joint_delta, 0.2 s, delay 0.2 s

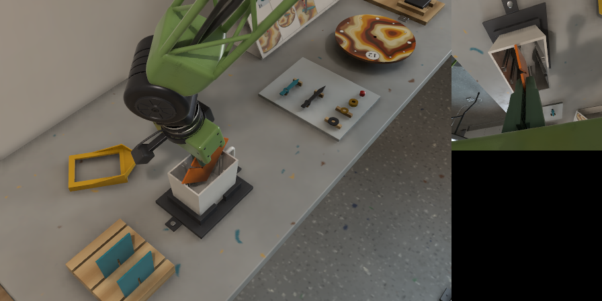R joints -12 24 122 -25 40 -57, 668 61 108, 0 -28 -96, 100 0 0, 2. Torso joints 565. Camera 299 427 743, 42 -49 -76, -75 -66 0

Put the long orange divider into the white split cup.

R534476494640481353498
